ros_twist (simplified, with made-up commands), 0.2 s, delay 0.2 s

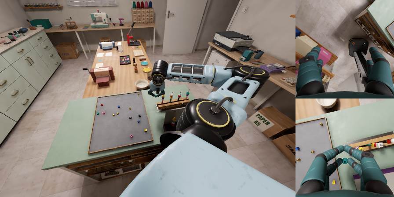R 343 -496 166, 23 -30 -93, -81 -59 -1, 0, tips 19 -8 130, 19 5 130, -19 14 131, -19 -13 131. L 402 318 359, 0 0 -100, 0 -100 0, 112, tips 19 66 131, 19 -66 131, -19 -66 131, -19 66 131. Base. Head -54 46. Camera 99 -66 619, 40 -57 -72, -81 -58 0

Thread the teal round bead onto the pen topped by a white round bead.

right_twist: {linear: {x: -0.168, y: -0.205, z: 0.033}, angular: {x: -0.01, y: 0.00, z: 0.31}}
right_gripper: {position: 0.000}
right_thumb: {thumb_x: 0.000, thumb_y: 0.000, thumb_z: 0.000}
right_index: {index_x: 0.000, index_y: 0.000, index_z: 0.000}
right_middle: {middle_x: 0.000, middle_y: 0.000, middle_z: 0.000}
right_ring: {ring_x: 0.000, ring_y: 0.000, ring_z: 0.000}
left_twist: {linear: {x: 0.000, y: 0.000, z: 0.000}, angular: {x: 0.00, y: 0.00, z: 0.00}}
left_gripper: {position: 0.112}
left_thumb: {thumb_x: 0.000, thumb_y: 0.000, thumb_z: 0.000}
left_index: {index_x: 0.000, index_y: 0.000, index_z: 0.000}
left_middle: {middle_x: 0.000, middle_y: 0.000, middle_z: 0.000}
left_ring: {ring_x: 0.000, ring_y: 0.000, ring_z: 0.000}
cmd_vel: {linear: {x: 0.000, y: 0.000}, angular: {z: 0.00}}
head: {pan: 0.00, tilt: 0.00}
